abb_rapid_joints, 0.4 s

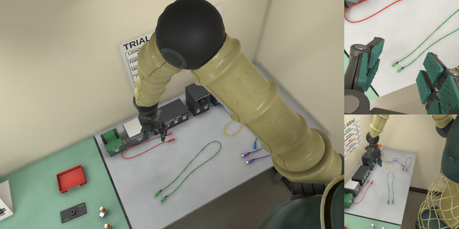R joints 142 -1 -15 120 22 -25 53, 621 -341 314, -1 -1 -100, -100 -10 1, 60. Torso joints 830. Base. Camera 300 115 1264, 25 -49 -83, -93 -35 -7
MoveAbsJ [142.0,-1.1,-15.1,119.8,22.0,-25.5,52.8], vmax, fine, tool0;
g_MoveTo 60.3;
Set_torso [829.8];
Set_base [0.0,0.0,0.0];

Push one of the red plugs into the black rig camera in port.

MoveAbsJ [133.6,1.2,-17.6,116.0,28.9,-22.0,60.5], vmax, fine, tool0;
Set_base [0.1,0.0,0.0];
